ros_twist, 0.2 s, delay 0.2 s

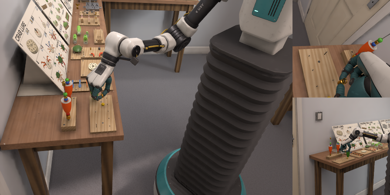R 485 -354 72, 0 0 -100, 99 14 0, 1, tips 18 35 106, 19 56 108, 6 45 64, -10 41 58, -22 41 52. Base. Camera 949 247 691, -61 -49 -62, -69 72 10

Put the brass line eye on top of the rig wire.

twist: {linear: {x: 0.090, y: -0.128, z: 0.178}, angular: {x: 0.00, y: 0.00, z: 0.02}}
gripper: {position: 0.000}
thumb: {thumb_x: 0.000, thumb_y: 0.000, thumb_z: 0.000}
index: {index_x: 0.000, index_y: 0.000, index_z: 0.000}
middle: {middle_x: 0.000, middle_y: 0.000, middle_z: 0.000}
ring: {ring_x: 0.000, ring_y: 0.000, ring_z: 0.000}
little: {little_x: 0.000, little_y: 0.000, little_z: 0.000}
cmd_vel: {linear: {x: 0.000, y: 0.000}, angular: {z: 0.00}}
